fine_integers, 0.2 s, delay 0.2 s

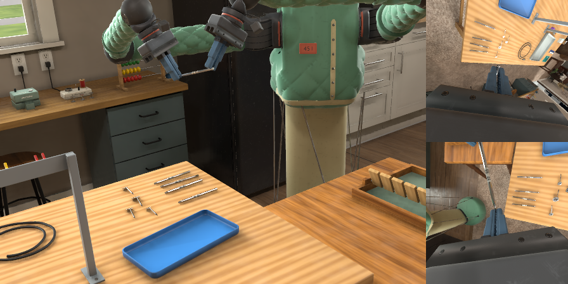R 692 -438 1098, 3 47 -88, 88 -44 -20, 2. L 749 -323 1138, 33 -43 -84, 65 -54 53, 5. Camera 2005 -105 1402, -92 -17 -36, -15 99 -6
69165,-43756,109810,-23361,-13713,-3845,184,74931,-32317,113799,23502,10598,1797,472

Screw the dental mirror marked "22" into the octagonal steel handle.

69211,-43848,109827,-20926,-12510,-1167,0,74703,-32101,113628,21974,8642,3178,0
